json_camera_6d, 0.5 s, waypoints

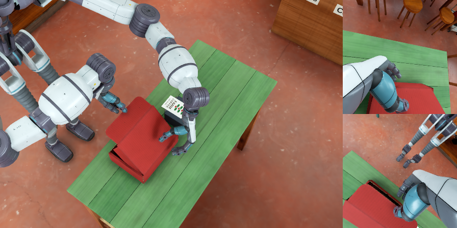R -214 -22 1530, 57 62 54, -66 -5 75, 30, tips 22 32 153, 29 83 155, 6 83 154. L -8 134 1578, -80 52 30, -59 -62 -52, 70, tips 21 -13 153, 30 -103 154, 6 -104 155. Base. Camera 1565, 0 -49 -87
{"right": {"position": [-0.214, -0.022, 1.530], "rotation": [-0.490, 0.787, -0.375, -0.657, -0.051, 0.752], "gripper": 0.030, "thumb": [0.022, 0.032, 0.153], "index": [0.029, 0.083, 0.155], "middle": [0.006, 0.083, 0.154]}, "left": {"position": [-0.008, 0.134, 1.578], "rotation": [0.084, 0.593, -0.801, -0.592, -0.616, -0.519], "gripper": 0.070, "thumb": [0.021, -0.013, 0.153], "index": [0.030, -0.103, 0.154], "middle": [0.006, -0.104, 0.155]}, "base": [0.000, 0.000, 0.000]}

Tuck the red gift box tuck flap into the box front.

{"right": {"position": [-0.216, -0.033, 1.524], "rotation": [-0.572, 0.714, -0.404, -0.760, -0.276, 0.589], "gripper": 0.030, "thumb": [0.021, 0.032, 0.153], "index": [0.029, 0.083, 0.155], "middle": [0.006, 0.083, 0.154]}, "left": {"position": [-0.009, 0.134, 1.578], "rotation": [0.084, 0.593, -0.801, -0.593, -0.616, -0.519], "gripper": 0.070, "thumb": [0.021, -0.012, 0.153], "index": [0.030, -0.103, 0.154], "middle": [0.006, -0.104, 0.155]}, "base": [0.000, 0.000, 0.000]}
